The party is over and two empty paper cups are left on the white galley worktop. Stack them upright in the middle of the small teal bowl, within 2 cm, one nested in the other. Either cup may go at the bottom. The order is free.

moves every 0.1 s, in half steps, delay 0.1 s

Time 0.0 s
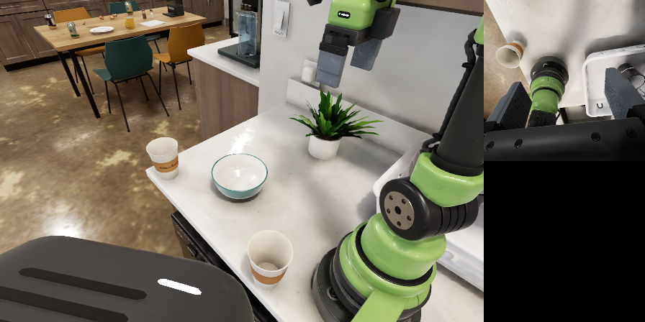C541 R545547355500600500575500566093

hold
R490500497
R471500490498500498500
R448510476496500496500
R426526460492500495500
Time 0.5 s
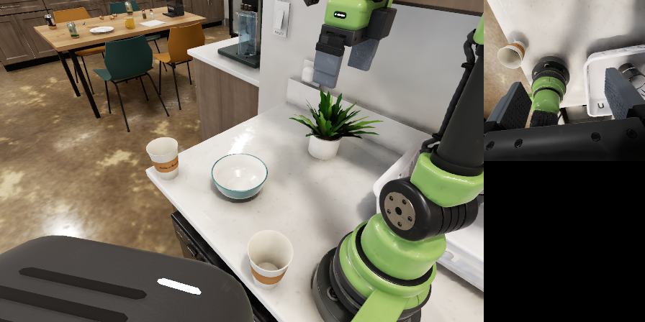C541 R541547354501600499575500566093

R425554442491500493500
R434580427491500493500
R447602418491500493500
R454612412492500495500
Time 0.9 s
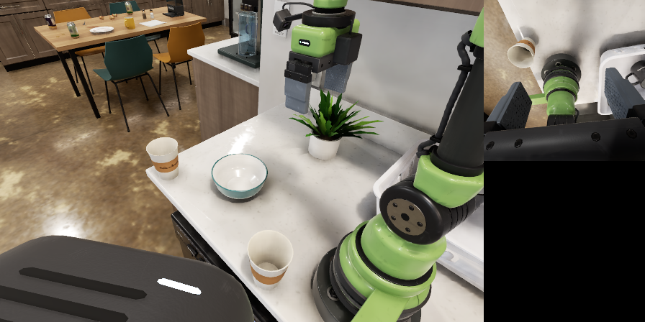C541 R530558344506600495575499566093

R456616411492500495500
R458616409492500495500
R458616409492502495500
R460616409492502495500
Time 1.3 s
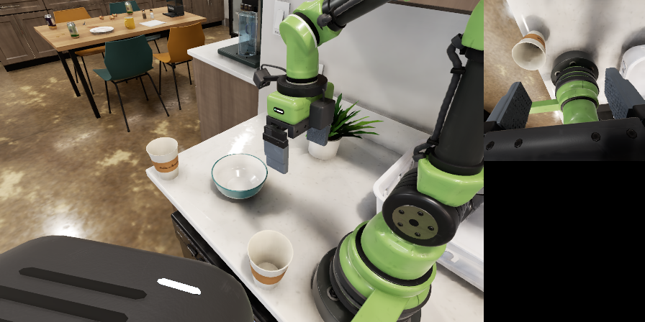C541 R523577330510599490575499566093

R460614411492502495500
R460614411492500495500
R465600421492500497500
R473580436
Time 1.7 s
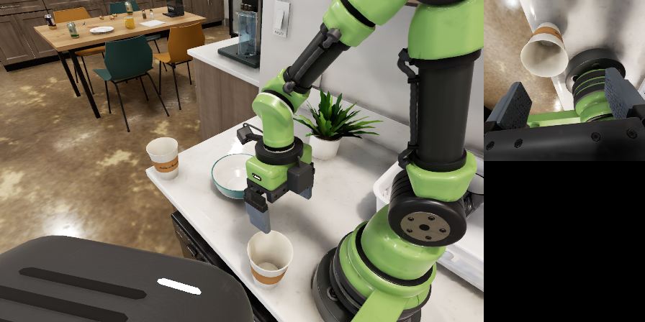C541 R516595316513598486575499566093

R483552459496502498500
R490528479
R495512492
hold
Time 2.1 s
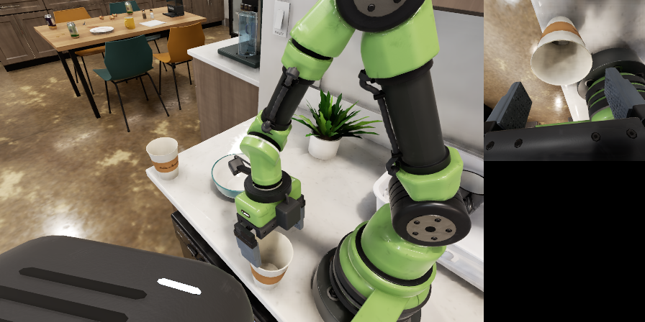C541 R514602311514598485576499565093

hold
R500502500
R500508500
R498518502
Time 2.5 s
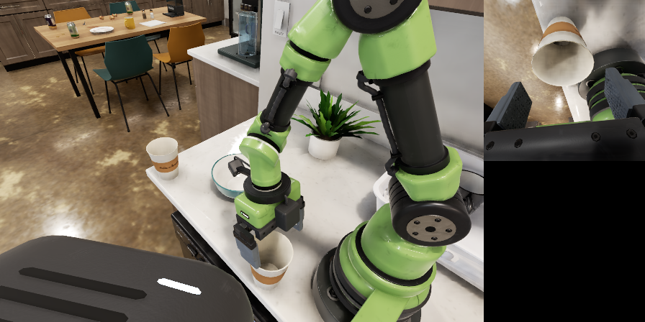C541 R514602311514598484576500565093

R498532502
R498544504
R500548502
R502546500
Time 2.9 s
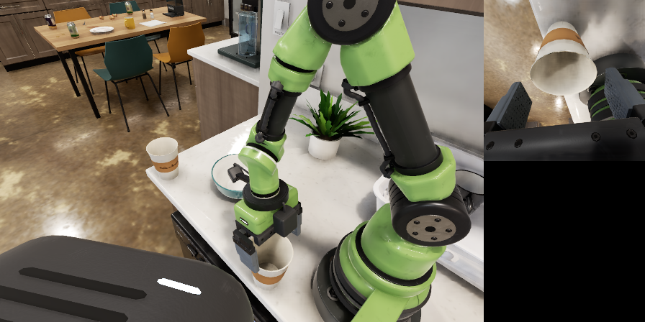C541 R514608311514598484576500565093

R502536498
R502526498
hold
R500508500
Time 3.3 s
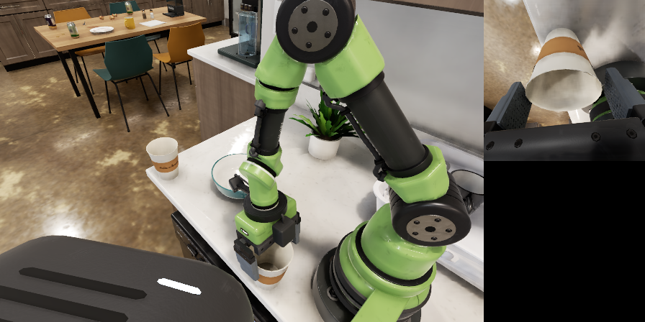C541 R514613311514598484576500565093

R500502500
R500502500500500500478
R500500500
hold
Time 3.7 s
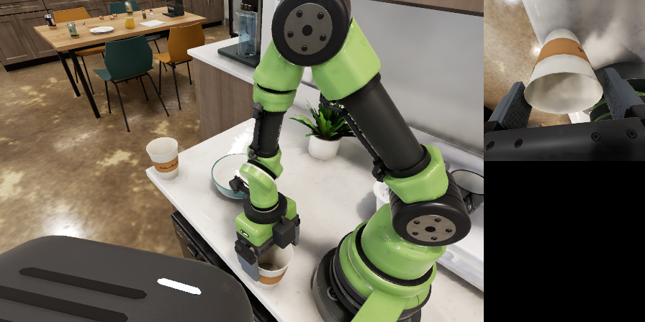C541 R514614311514598484576500565078

hold
R500498500
R498484504
R495466514
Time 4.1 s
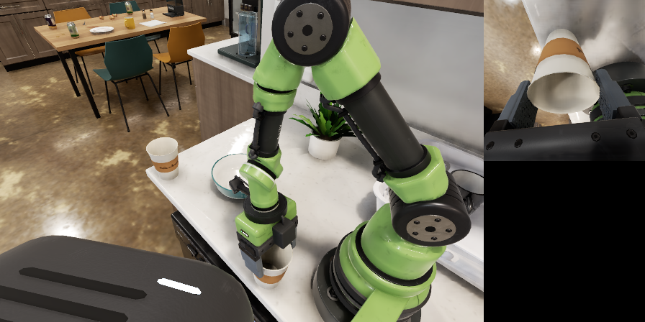C541 R514613311514598484576500565073

R490446543
R482436578
R477432608
R476432624
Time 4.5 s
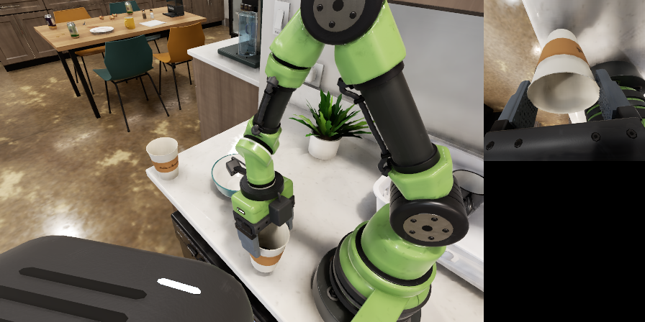C541 R511604320514598484576500565073

R475436633
R473442637
R472458641
R472474645
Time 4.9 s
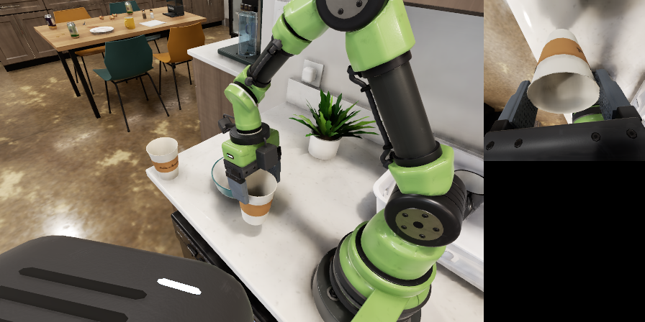C541 R507594342514598484576500565073

R470490649
R470498647
R475500629
R480502602502498502500
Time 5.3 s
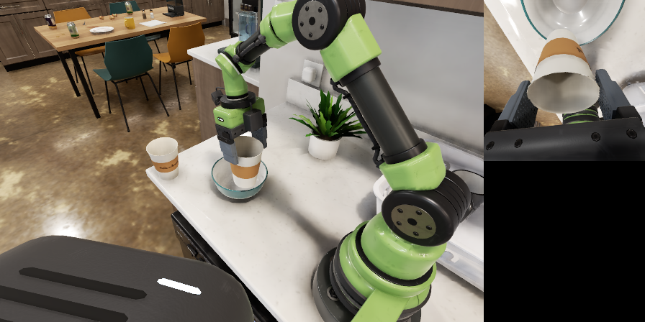C541 R503593365514598483576500565073

R487502565
hold
hold
hold
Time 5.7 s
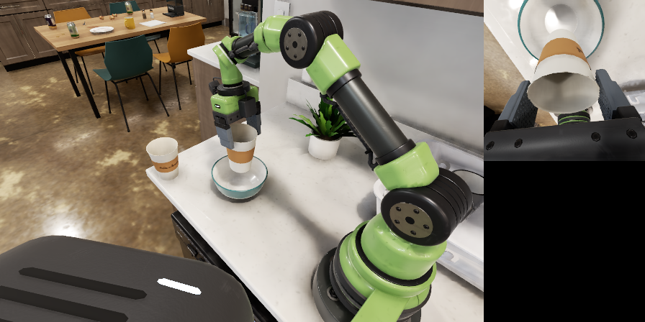C541 R501593373514598484575500566073

hold
hold
R498514500
R498530502
R498558502
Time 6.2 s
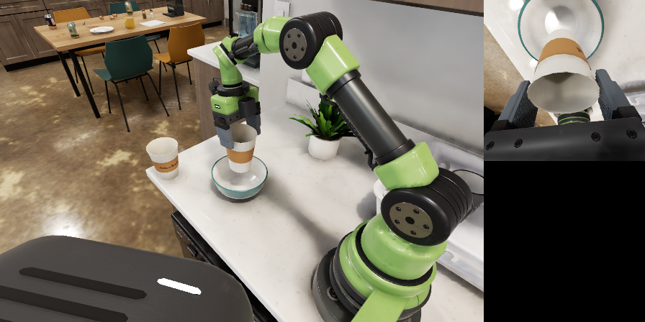C541 R501595373513598484575500566073

R498580502
R500586500
R500578500
R500554500
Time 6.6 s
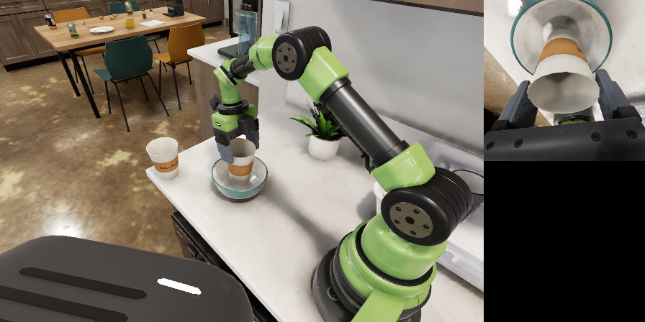C541 R501607373513598484575500566073

R500534500
R500518500
R500508500500500500521
hold
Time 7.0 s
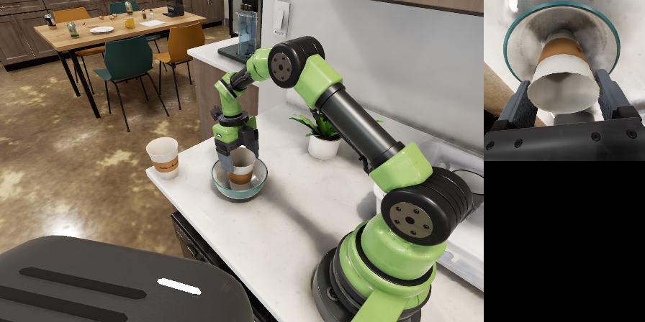C541 R501612373513598484575500566083

hold
hold
R500498500
R500482500
R498462500
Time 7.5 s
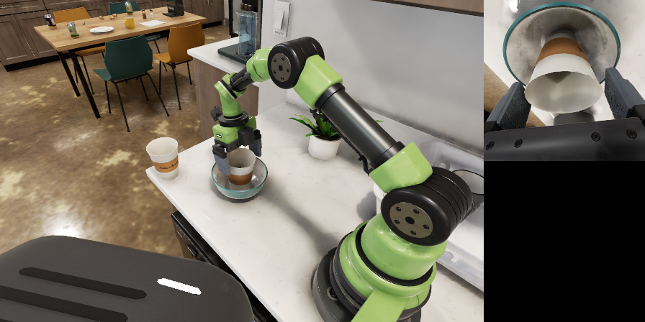C541 R501611373514598484575500566093

R490442503502500504500
R476434506507498507500
R449448514517496517500
R422470523526494526500
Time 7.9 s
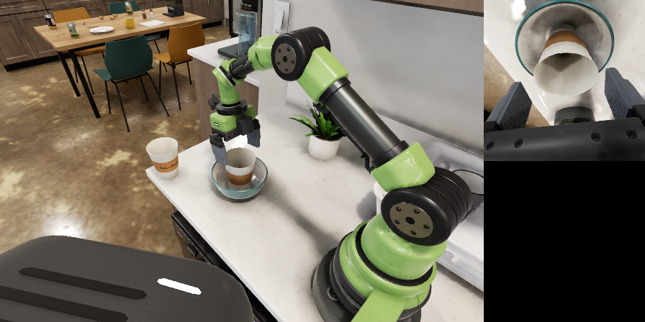C541 R498602374510599488575501566093

R402490528531492534500
R392498531533490537500
R390500531535490537500
R390500531537490537500
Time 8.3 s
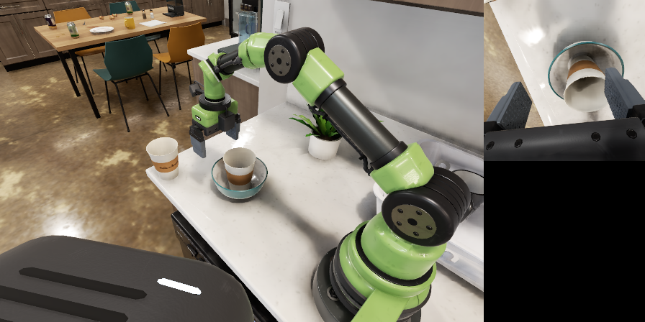C541 R481601379492600506571502570093

R388498530537490539500
R388498530535490539500
R388496531535490539500
R392496529535490537500
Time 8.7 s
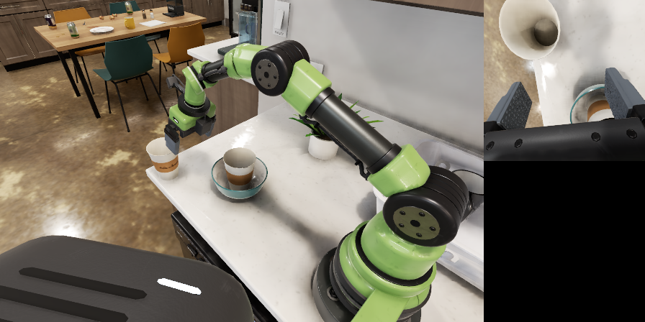C541 R464600384471593524567502574093

R404496526531490534500
R421498521526492528500
R451498514
R474500506509498511500
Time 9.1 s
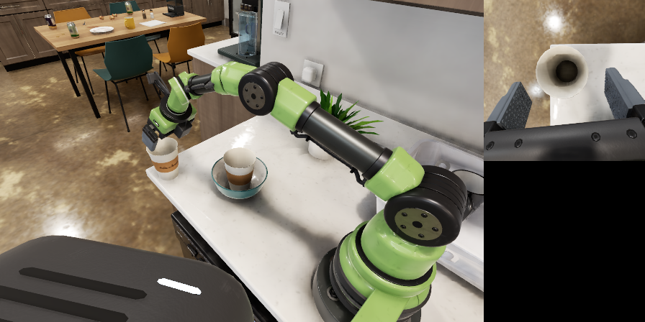C541 R450600388456582536563500578093

hold
hold
hold
hold
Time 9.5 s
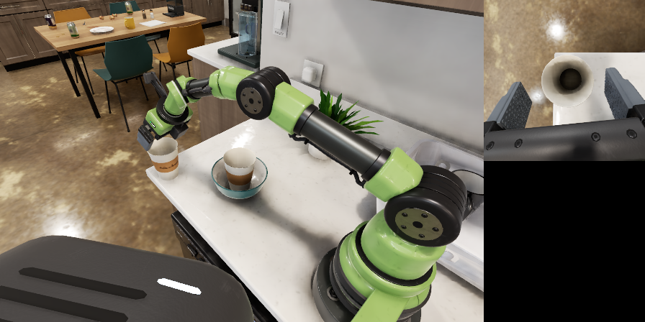C541 R449600388454581537563500578093

R496516504
R494532504
R491550507
R491558509
R489552509
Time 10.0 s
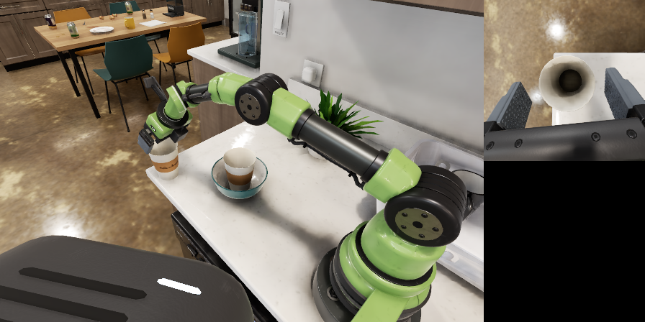C541 R448605389454581537563500578093

R491540507
R494524504
hold
hold
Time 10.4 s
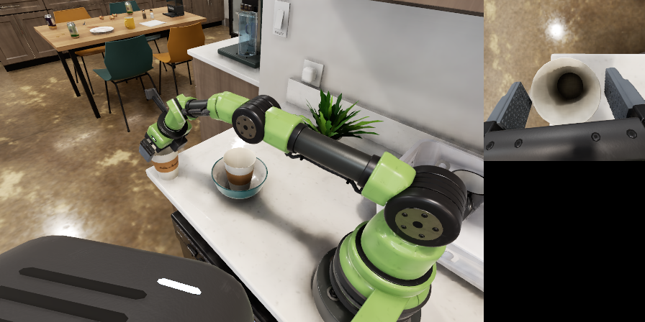C541 R447611390454581537563500578093

R500500500500500500478
hold
hold
R500500500
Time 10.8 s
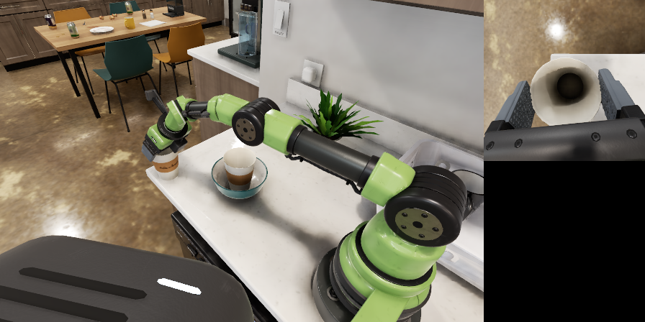C541 R447611390454581537563500578076

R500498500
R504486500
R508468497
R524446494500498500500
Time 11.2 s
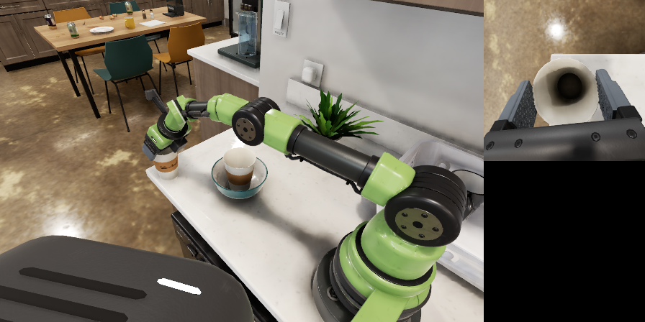C541 R447611390454581537563500578073

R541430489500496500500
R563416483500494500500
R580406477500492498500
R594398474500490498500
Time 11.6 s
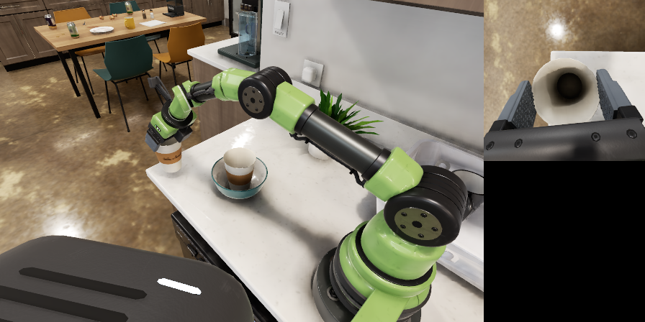C541 R454599388453581536561500579075

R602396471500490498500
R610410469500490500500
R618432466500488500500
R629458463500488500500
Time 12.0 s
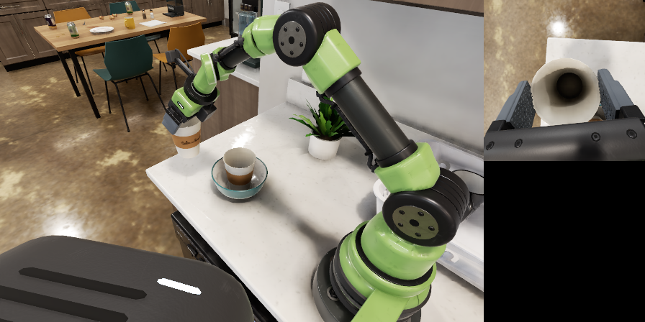C541 R470583383451581533557500582077

R637478462500486498500
R628492465500488498500
R606500471500490498500
R571502480
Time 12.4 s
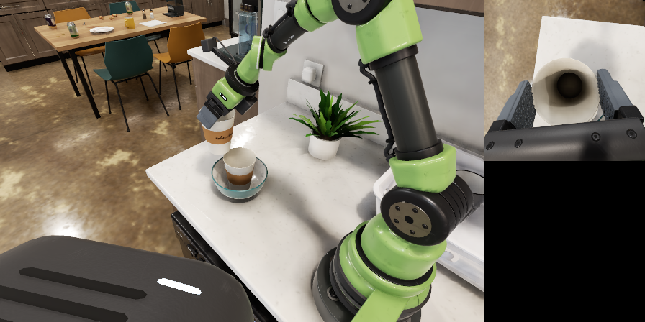C541 R491579377449581530551500586074

R539502489
hold
R506502498500498500500
hold
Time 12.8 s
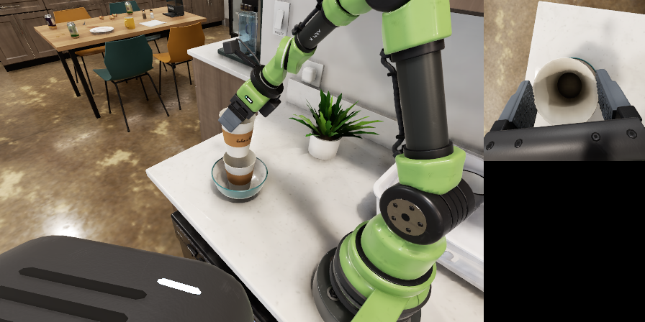C541 R498579375449581529549500587073

hold
hold
hold
R500518500
